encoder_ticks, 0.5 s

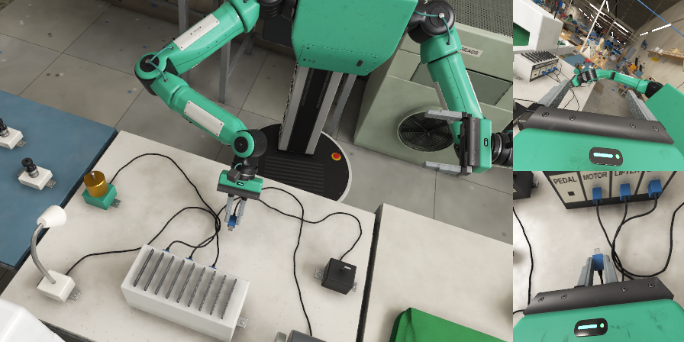R joints 58 47 -67 108 -145 77 64, 675 -254 60, 62 -7 -78, -11 -99 0, 19. L joints 49 30 -13 98 -61 80 -21, 586 150 375, -6 -100 -8, -94 3 35, 110. Torso joints 587. Camera 1196 -248 993, -59 4 -80, -9 99 11
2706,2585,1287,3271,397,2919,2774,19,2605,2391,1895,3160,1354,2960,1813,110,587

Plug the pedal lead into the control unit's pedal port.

2784,2437,1280,3041,406,2909,2732,0,2604,2391,1895,3161,1353,2960,1813,110,588
